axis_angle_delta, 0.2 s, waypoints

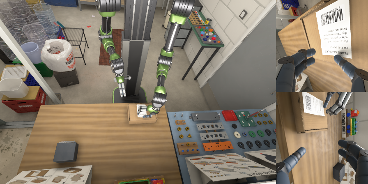R 366 -153 985, 74 13 -66, 67 -3 74, 74, tips 0 -47 146, 12 45 147, -12 45 147. L 513 -20 913, -9 -62 -78, 34 72 -61, 43, tips 0 37 147, 12 -23 147, -12 -23 147. Base. Camera 921 -222 1853, -54 18 -82, 14 98 12

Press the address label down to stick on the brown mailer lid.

right position: -0.2 -1.5 0.5; rotation: 0.66 0.24 0.71 0.6; gripper: 7.5; thumb: 0.0 0.0 0.0; index: 0.0 0.0 0.0; middle: 0.0 0.0 0.0
left position: -1.0 1.9 -0.4; rotation: -0.29 -0.16 -0.94 0.1; gripper: 6.1; thumb: 0.0 1.7 0.0; index: 0.0 0.0 0.0; middle: 0.0 0.0 0.0
base: 0.0 0.0 0.0
